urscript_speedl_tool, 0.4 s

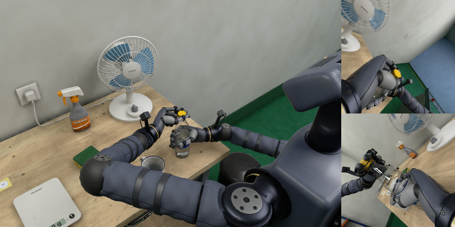R 19 877 839, -62 -9 -78, -78 1 62, 11, tips 16 27 122, 22 59 123, 4 47 124, -13 52 120, -28 73 109. L 56 768 872, 97 9 24, 24 0 -97, 1, tips 17 -36 123, 17 -60 123, 7 -45 58, -11 -43 56, -22 -42 51. Camera 1849, 0 66 75, 100 0 0

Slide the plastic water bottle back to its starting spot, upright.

speedl(in_tool([0.000, -0.013, -0.002, 0.30, 0.00, 0.03]), a=5) # right
rq_move(254) # right
set_thumb([-0.001, -0.003, 0.002]) # right
set_index([0.000, 0.000, 0.000]) # right
set_middle([-0.001, -0.003, -0.001]) # right
set_ring([0.000, 0.000, 0.000]) # right
set_little([0.003, -0.002, 0.000]) # right
speedl(in_tool([0.001, 0.006, -0.002, -0.30, -0.01, 0.04]), a=5) # left
rq_move(255) # left
set_thumb([0.000, 0.000, 0.000]) # left
set_index([0.000, 0.000, 0.000]) # left
set_middle([0.000, 0.000, 0.000]) # left
set_ring([0.000, 0.000, 0.000]) # left
set_little([0.000, 0.000, 0.000]) # left
